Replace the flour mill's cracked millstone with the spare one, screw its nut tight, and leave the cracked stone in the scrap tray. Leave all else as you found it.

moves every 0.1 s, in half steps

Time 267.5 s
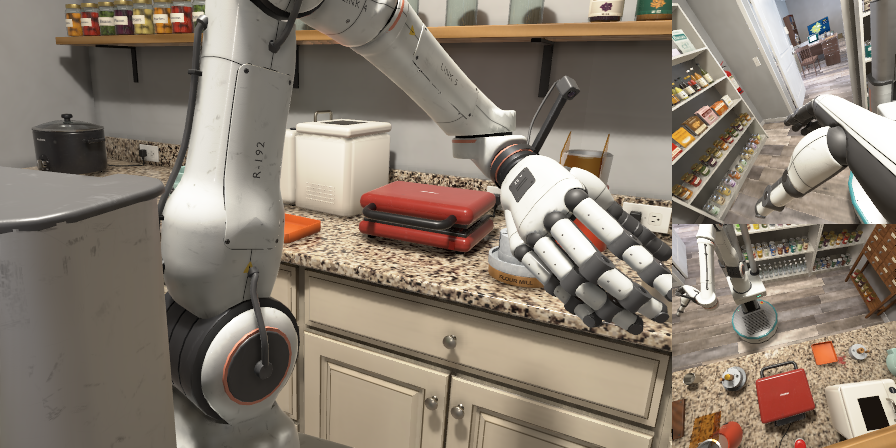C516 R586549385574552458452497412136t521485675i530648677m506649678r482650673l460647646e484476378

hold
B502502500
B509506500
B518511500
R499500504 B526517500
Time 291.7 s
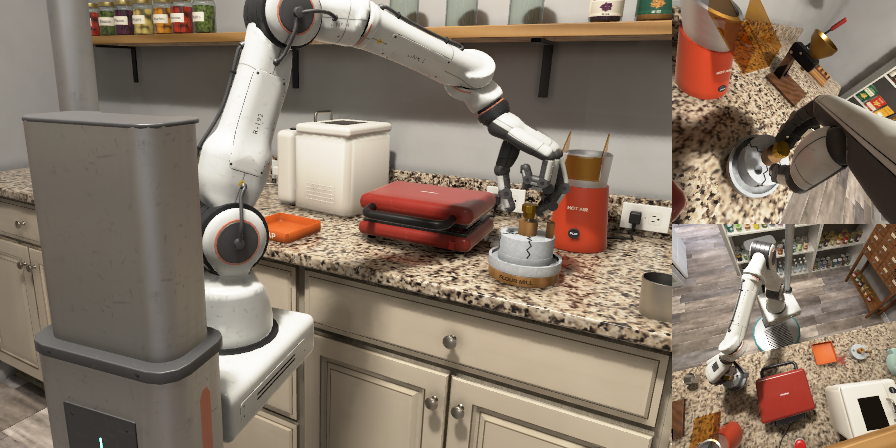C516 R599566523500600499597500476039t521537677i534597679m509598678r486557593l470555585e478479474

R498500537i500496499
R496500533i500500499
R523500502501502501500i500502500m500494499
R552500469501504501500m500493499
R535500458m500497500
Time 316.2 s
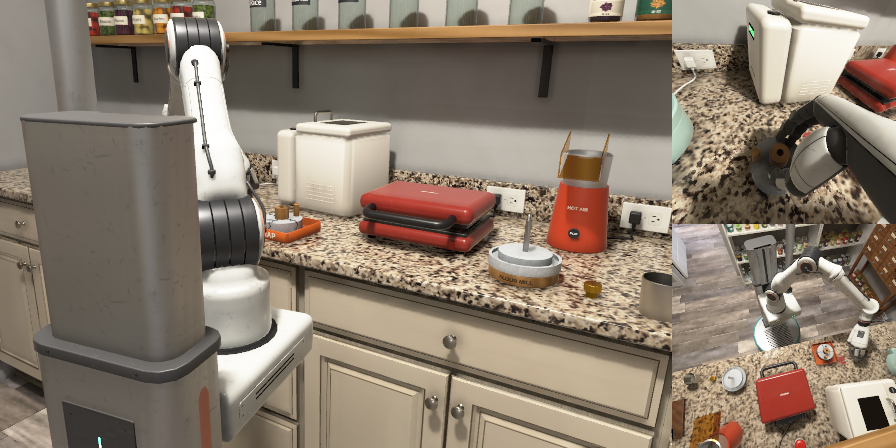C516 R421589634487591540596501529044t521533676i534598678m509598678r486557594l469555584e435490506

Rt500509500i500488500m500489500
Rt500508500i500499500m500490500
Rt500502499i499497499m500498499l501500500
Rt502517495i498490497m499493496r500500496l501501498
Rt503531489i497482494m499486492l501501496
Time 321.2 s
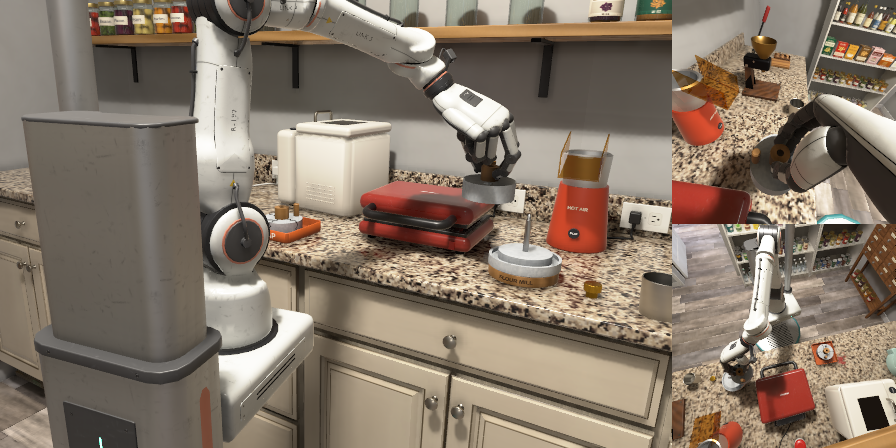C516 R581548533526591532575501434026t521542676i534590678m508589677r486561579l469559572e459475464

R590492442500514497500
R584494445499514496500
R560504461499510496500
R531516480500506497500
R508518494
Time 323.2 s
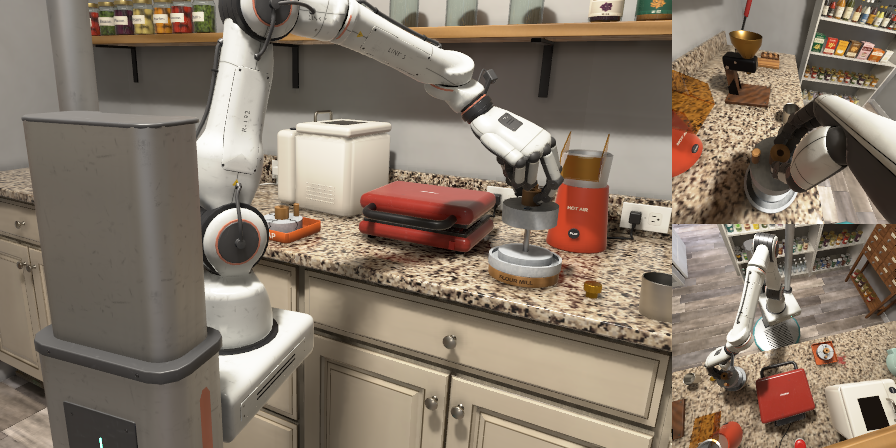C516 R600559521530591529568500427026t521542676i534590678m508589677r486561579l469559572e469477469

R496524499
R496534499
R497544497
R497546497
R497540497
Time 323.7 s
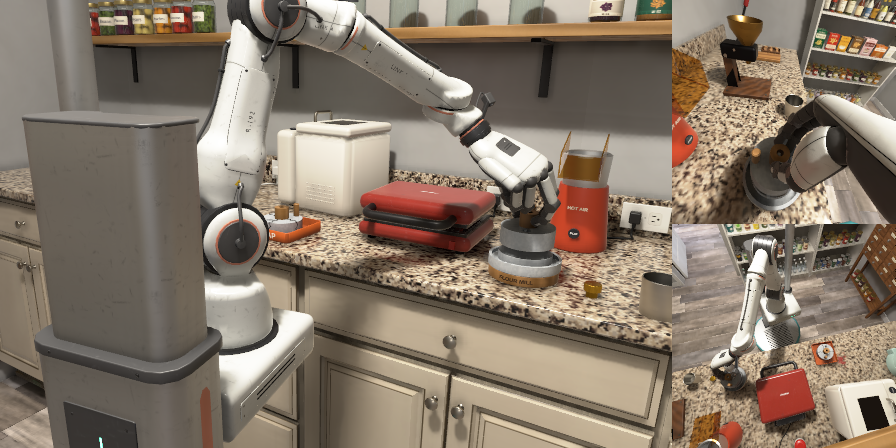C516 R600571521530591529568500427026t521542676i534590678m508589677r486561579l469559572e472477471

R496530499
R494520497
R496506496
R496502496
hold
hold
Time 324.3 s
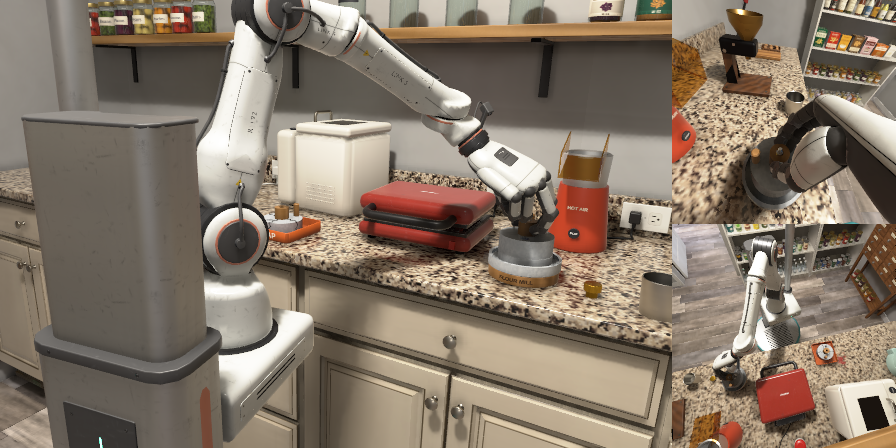C516 R600574521531591529568500427027t522541676i534590678m508588677r486561579l469559572e474478472

R499494499500500500500
hold
hold
R497494497
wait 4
R499502499t503526492i497484494m500490496
R497506497t501508498i499495499m500497499
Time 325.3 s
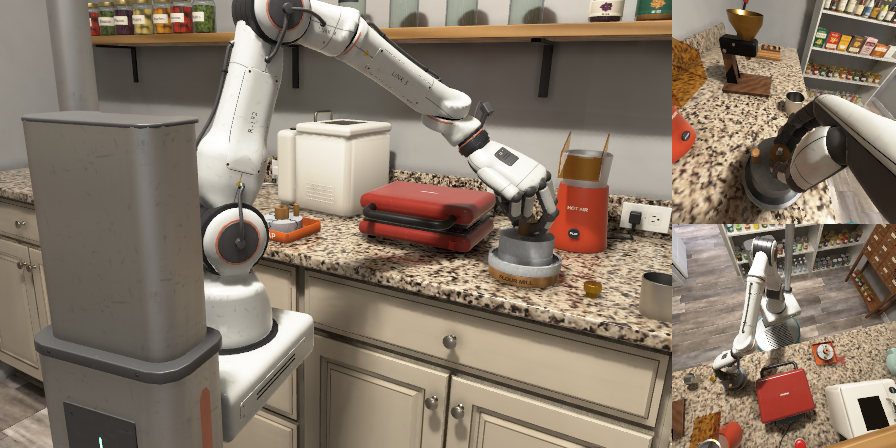C516 R600574521531591529568500427027t522541676i534590678m508588677r486561579l469559572e474478472

R497506497501498501500t500499500i500501500m500501500
R497502497t500499500i500501500m500502500r501500500l499500500
R497482497t500499500i500502500m500502500
R499454496t499499500i500502500m500503501
R506430491496494501500t500495500i499507500m500506501r500499502l500500502
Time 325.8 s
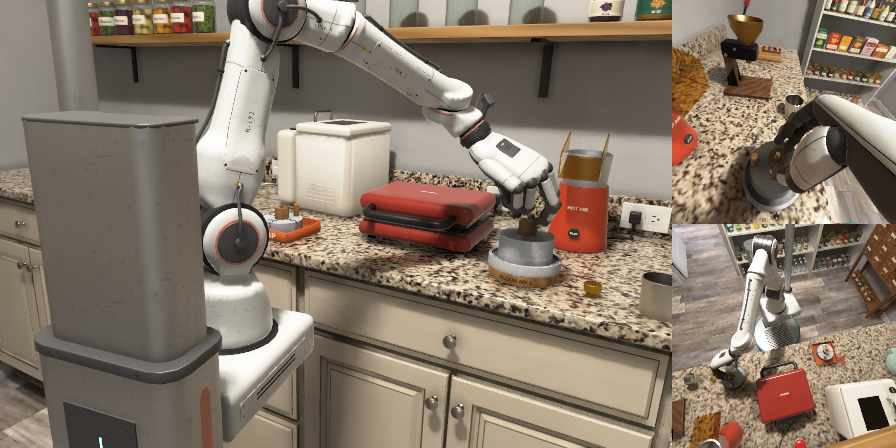C516 R600568520530591529569500428033t522538676i534594679m508592677r487561579l468559572e472477471

R515428484492486503500t500489500i499511499m500512500r499499505l502497507
R526454476489478506500t500491500m500511500r499498505l501498505
R533482471486472506500r499497509l502498507
R538498470485468505500r500500505l500500504
R538498467485468505500m501501500r500501505l500501504
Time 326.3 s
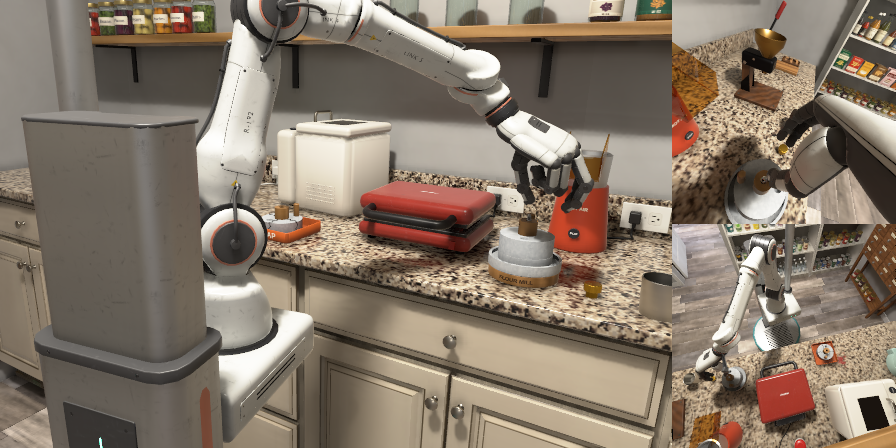C516 R608560513518596523585496447054t522529676i533604678m508604678r486558589l469557581e473478469

R538496467485468505500r500500503l500500502
R536498468485468505500r500500503l501500502
R536498468485468505500r500499502l501499501
R536498468485468505500r500499502l501499501
R536496468485468505500
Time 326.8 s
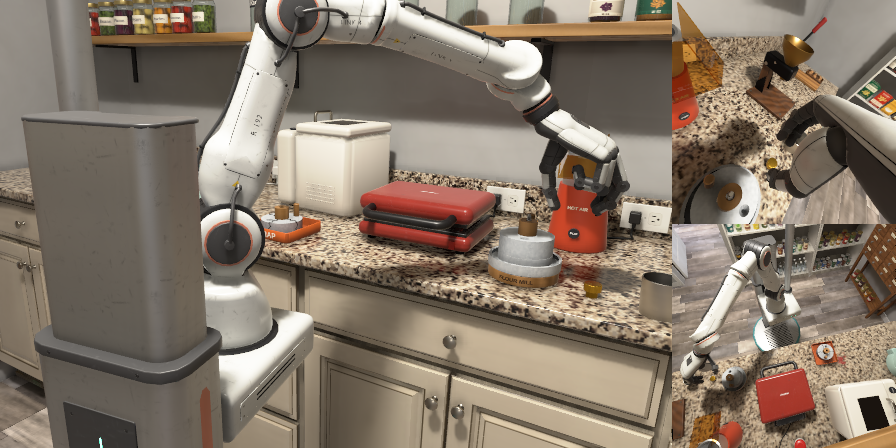C516 R618560504507599512597496476054t521528676i533604678m509604678r486558593l470556584e482480468

R536500468485468505500l501499501
R533508468485468505500
R532522470486470503500l500500501
R524554478490478502500
R513586487493488502500
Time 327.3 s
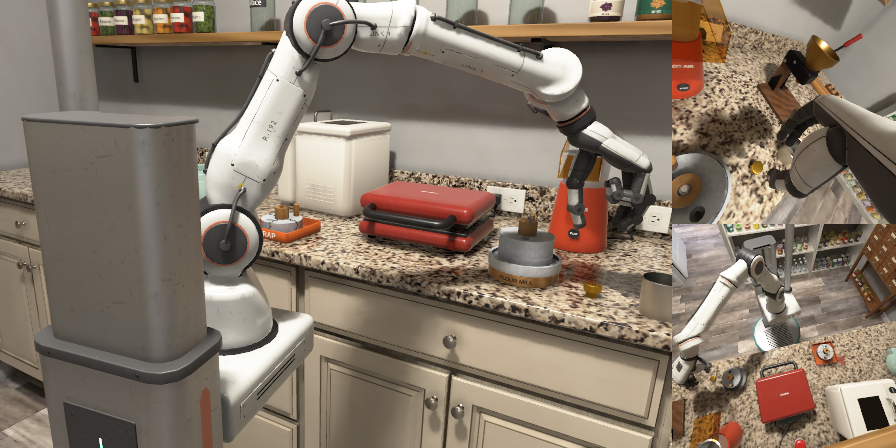C516 R626566497501600501600499501054t522528676i533604678m509604678r486557594l470555585e492484468

R503598497497494500500
R499586501
R497564500
R496540499
R496518499
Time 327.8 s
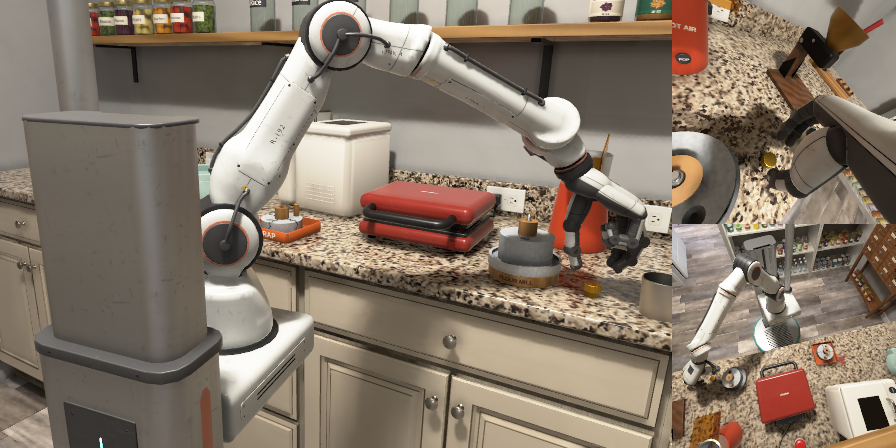C516 R627587496500600500600500504054t522528676i533604678m509604678r486557594l470556585e498487469

hold
hold
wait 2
R496512501t500504500i500496500m500496500
R496528501
R497540503i500496500m500496500
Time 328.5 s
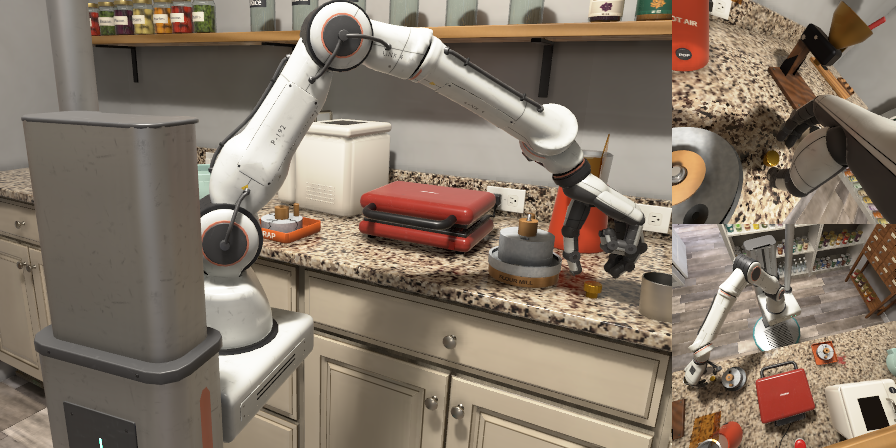C516 R627591496500600500600500503049t522531676i533601678m509601678r486557594l470556585e499488469

R499540501t500503500i500496500m500496500
R497534500i500496500m500496500
R497522500500502500500t500503500
R497510500t500503500
R497500500500500500500t500501500
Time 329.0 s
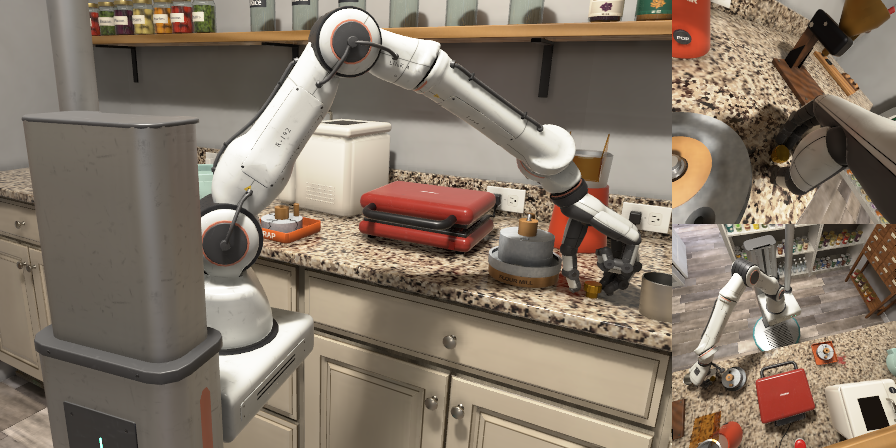C516 R627599496500600500600500503040t522535676i533596678m509596678r486557594l470556585e502489470

R497496500t500509498i500495499m499495498r500500497l501500497
Rt499500500i500501500m499500500r500499500l501500500
Rt500507499i500497500m500497500r500500498l500500498
Rt500499502i500498501m500498502r500500502l500500501
Rt500506501i500491501m500492501l500500501
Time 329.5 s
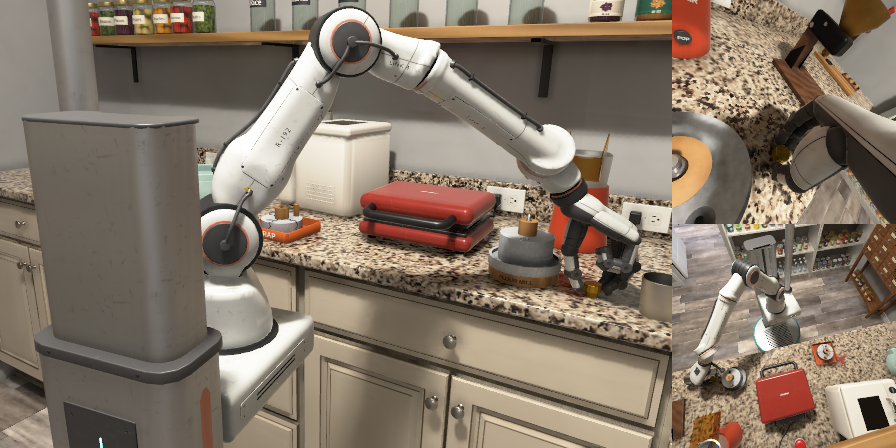C516 R627599496500600500600500503031t522541676i533593678m509593678r486557592l470556583e502489470

Rt500506501i500496500m500496500
Rt500505500i500494500m500498500
Rt500505498i500496498m500496498
Rt501517495i499489497m500489496r500500496l500501497
Rt502525491i498487495m500486494l501501496
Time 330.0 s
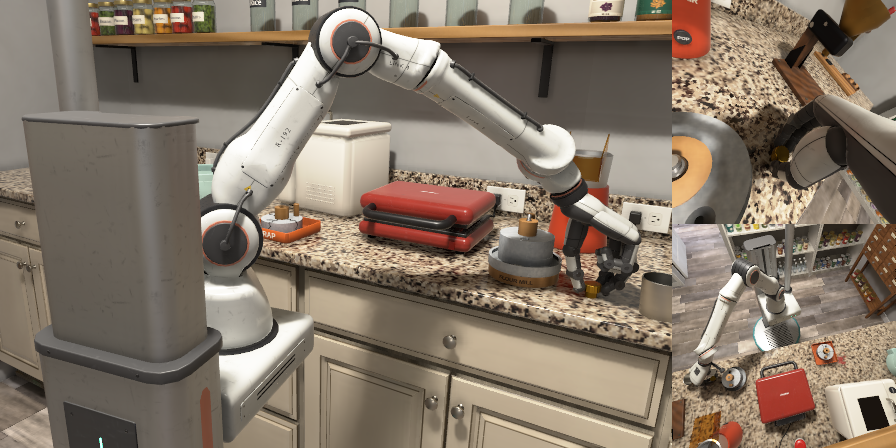C516 R627599496500600500600500503024t521543677i534588678m509589678r486557594l470555585e502489470

Rt502521493i498490497m500490496r500500496
Rt502522493i498490497m499490496r500500496l501501496
Rt502521494m499489496r500500496
Rr500500496l501501497
Rr500501496l500501497
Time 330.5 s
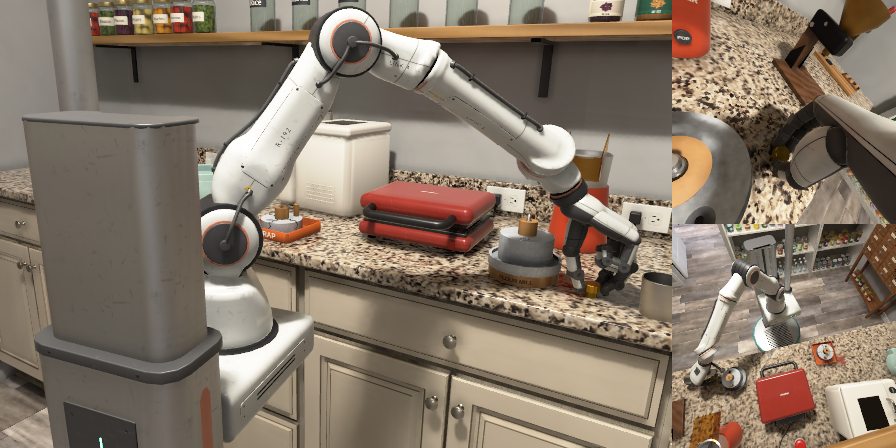C516 R627599496500600500600500503022t522544676i534587678m509588678r486557587l470557578e502489470

R497492500
R497474500t502520494i498490497m500490496r499501496l500501497
R497448500
R497420500r499501497l500501497
R497402500t502523493i498489497m499489496r500502498
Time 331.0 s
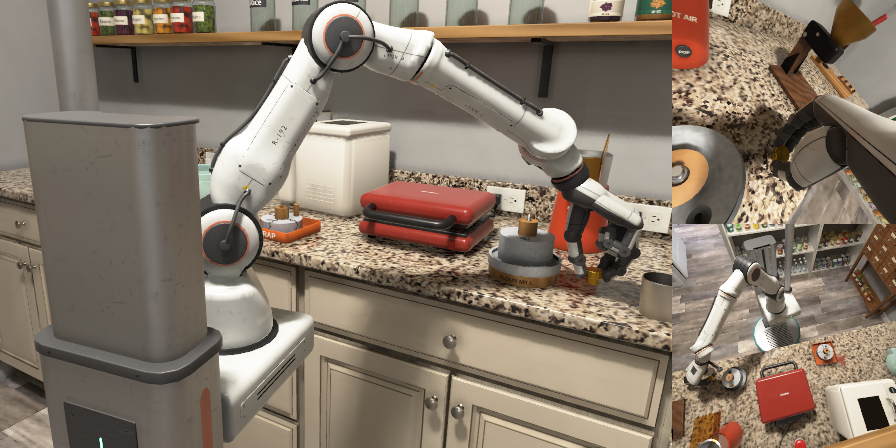C516 R626592497500600500600500503022t522544676i534587678m509588678r486558582l469559574e498487469

R499394499t503525492i498488496m499487495
R496394501t503526492i498487496r500502499
R486400512t503525492r499502499
R472410526i498488496
R451442548
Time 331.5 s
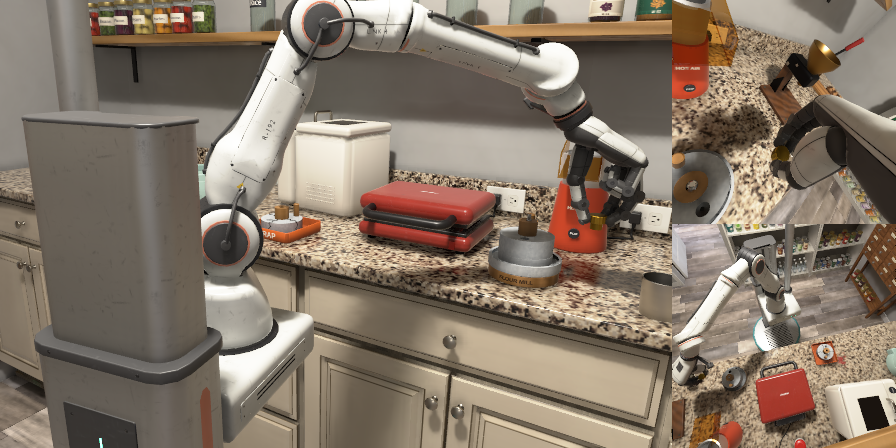C516 R625564498500600500600500503021t522544676i534587678m509588678r486561580l469559572e490483468

R435470565t502523492m500488495
R423490573
R426496571
R432502565
R442506558
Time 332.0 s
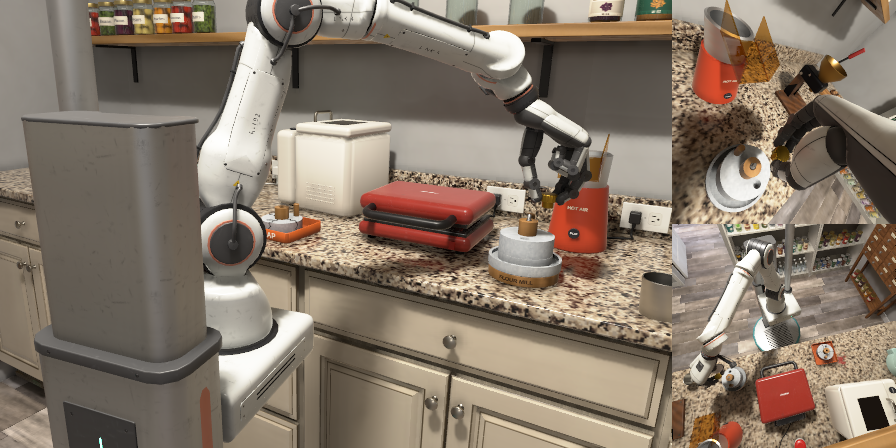C516 R606559517501600500600499503022t522544676i534587678m509588678r485561580l469559572e478479470

R462516536
R485522513
R497516500t503524492
R499504499
hold
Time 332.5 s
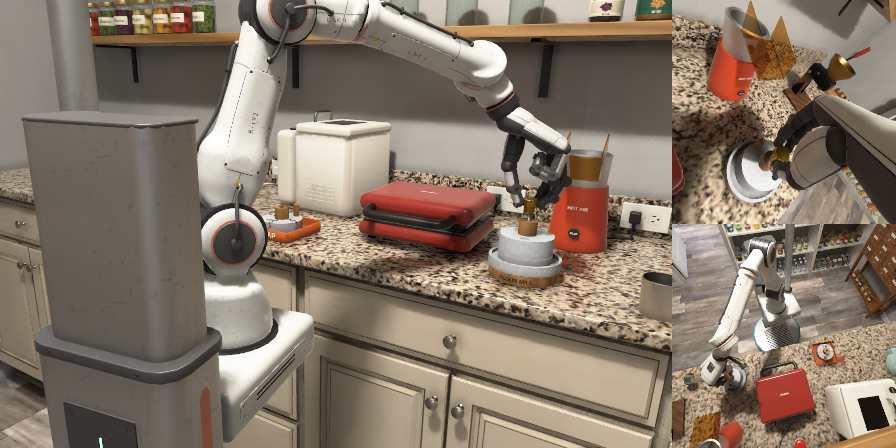C516 R601563522500600500600500503022t522544676i534587678m509588678r485561580l469559572e476478470

R499498499
hold
R500500500
R503500500
R503502500
R500506500
